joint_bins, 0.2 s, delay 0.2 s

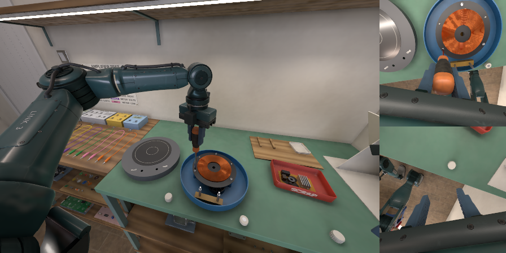R joints 94 72 -79 120 -81 103 10, 367 -310 175, -1 -1 -100, 64 -77 0, 54. L joints 113 35 -98 97 109 -93 44, 456 138 216, 0 1 -100, -29 -96 -1, 29. Torso joints 329. Base. Camera 114 32 481, 80 30 -51, 35 -94 0

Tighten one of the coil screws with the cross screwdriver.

128 128 128 128 128 128 128 125 136 126 117 128 134 135 215 0 129 128 128 128
